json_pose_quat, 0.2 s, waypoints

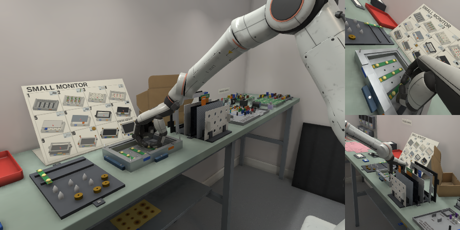R 723 -41 9, 6 4 -100, 87 49 7, 0, tips 24 52 154, 26 78 157, 9 64 91, -14 61 80, -31 58 73. Base. Camera 129 449 339, 66 -71 -25, -73 -68 -2
{"arm": {"position": [0.723, -0.041, 0.009], "rotation": [0.015, 0.503, 0.864, 0.031], "gripper": 0.000, "thumb": [0.024, 0.052, 0.154], "index": [0.026, 0.078, 0.157], "middle": [0.009, 0.064, 0.091], "ring": [-0.014, 0.061, 0.080], "little": [-0.031, 0.058, 0.073]}, "base": [0.000, 0.000, 0.000]}

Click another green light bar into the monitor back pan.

{"arm": {"position": [0.722, -0.041, -0.008], "rotation": [0.011, 0.495, 0.868, 0.030], "thumb": [0.025, 0.059, 0.151], "index": [0.027, 0.071, 0.154], "middle": [0.009, 0.064, 0.090], "little": [-0.031, 0.059, 0.072]}}
